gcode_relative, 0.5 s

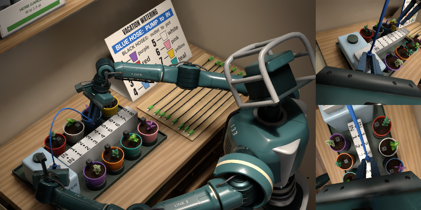R 649 25 178, 16 31 -94, 91 -42 2, 13. L 664 276 156, 39 -75 -54, -89 -46 0, 14. Base. Camera -52 1142 1488, 27 -67 -69, -93 -37 1

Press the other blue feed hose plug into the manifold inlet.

T1 G91 G1 X0.0 Y0.0 Z0.0 A0.0 B0.0 C0.0 S0.0
T2 G91 G1 X0.8 Y-3.6 Z14.4 A0.2 B0.1 C-0.1 S0.0
